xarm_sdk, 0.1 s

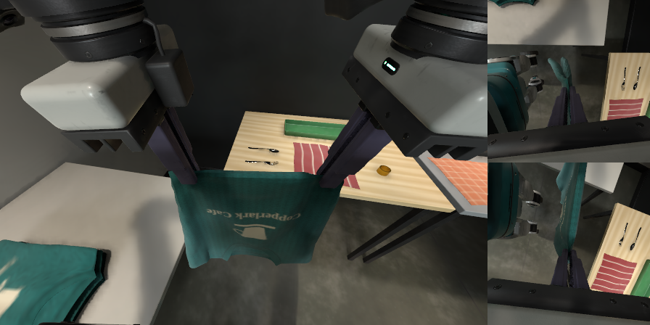R 321 -110 387, 12 7 -99, 99 4 12, 6. L 314 103 386, 13 -6 -99, 99 4 12, 6. Base. Camera 152 6 573, 71 5 -70, 7 -100 0
right.set_servo_cartesian([321.5, -110.2, 386.8, 172.9, -3.7, 92.8])
right.set_gripper_position(39)
left.set_servo_cartesian([313.5, 103.5, 385.9, 172.8, 3.8, 92.0])
left.set_gripper_position(43)
base.move(0.0, 0.0, 0.0)

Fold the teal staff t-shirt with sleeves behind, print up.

right.set_servo_cartesian([321.5, -110.6, 386.9, 172.9, -3.7, 92.7])
right.set_gripper_position(49)
left.set_servo_cartesian([313.6, 103.1, 386.2, 172.8, 3.8, 91.9])
left.set_gripper_position(49)
base.move(-5.2, 0.0, -3.8)
